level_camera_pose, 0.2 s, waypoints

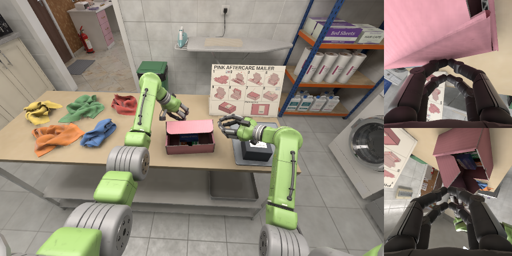R 135 500 499, -69 36 63, -55 31 -77, 0, tips 18 -8 147, 18 7 147, -18 7 147, -18 -7 147. L -47 550 603, 45 87 22, -83 31 46, 0, tips 19 6 146, 18 -7 146, -18 -9 146, -18 4 146. Base. Head 0 46. Camera 1513, 0 72 69, 100 0 0
R534625375431536563445531423000t500500500i500500500m500500500r500500500 L488637401545587522417531546000t500500500i500500500m500500500r500500500 B500500500 E500500

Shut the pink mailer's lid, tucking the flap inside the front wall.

R522622372431537562453542422000t500515492i500479488m500478488r500522487 L488638401545587522417531547000t500497499i500503499m500503499r500497499
